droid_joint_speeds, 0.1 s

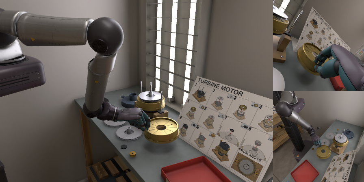R joints 64 93 25 108 -8 -86 -29, 438 -281 94, 38 -39 -84, 57 -61 55, 0, tips 15 40 123, 24 54 125, 6 55 125, -10 43 56, -22 42 51. Torso joints 906. Base. Camera -192 -754 572, 72 59 -37, 63 -78 -1

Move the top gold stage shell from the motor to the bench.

[-0.06, 0.25, -0.07, -0.29, -0.06, 0.02, 0.08, 1.00, 0.000, 0.000, 0.000, 0.000, 0.000, 0.000, 0.000, 0.000, 0.000, 0.000, 0.000, 0.000, 0.000, 0.000, 0.000, 0.000, 0.000, 0.000, 0.00]
